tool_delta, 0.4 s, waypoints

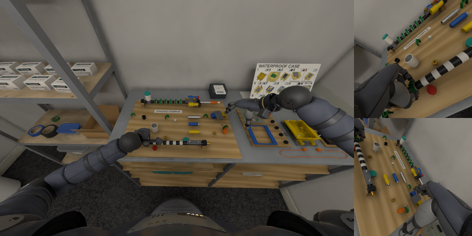R 281 429 356, 0 100 1, -56 0 83, 96, tips 15 -12 123, 21 106 124, 4 106 125, -13 107 122, -28 104 102. L -157 576 313, -1 100 0, 0 0 -100, 10, tips 14 -31 123, 15 -68 124, 6 -45 64, -10 -43 57, -22 -42 52. Base. Head 0 50. Camera 632, 0 76 64, 100 0 0

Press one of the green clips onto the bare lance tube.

R499503501500500500500t500500500i500500500r500500500 L498499519499500500490t508455473i511550470m500500499r500500499l500500500 B500500500 E501500
